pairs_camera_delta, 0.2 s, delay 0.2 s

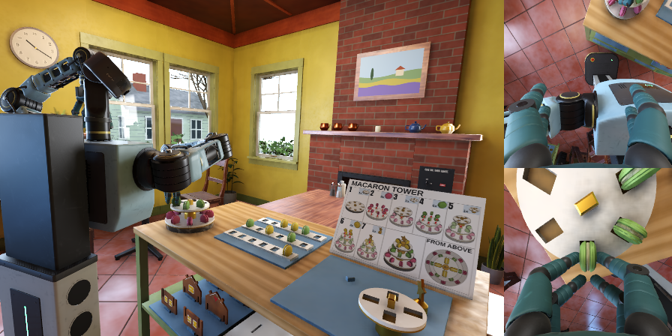R -360 146 1188, -3 99 14, 46 14 -88, 18, tips 19 -17 131, 19 17 131, -19 11 128, -19 -10 129. L -566 -154 937, -3 99 14, 94 7 -34, 112, tips 19 66 131, 19 -66 131, -19 -66 131, -19 66 131. Base. Camera 451, 3 -99 -14

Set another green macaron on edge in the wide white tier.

R: position x=+0 y=+7 z=+1 rotation rx=+0.1 ry=+0.0 rz=+0.0 grip=-14 index index_x=+0 index_y=+0 index_z=+0 middle middle_x=+0 middle_y=+0 middle_z=+0 ring ring_x=+0 ring_y=+0 ring_z=+0 | L: position x=+0 y=+0 z=+0 rotation rx=+0.0 ry=+0.0 rz=+0.1 | base forward=+0 left=+0 turn_left=+0.0
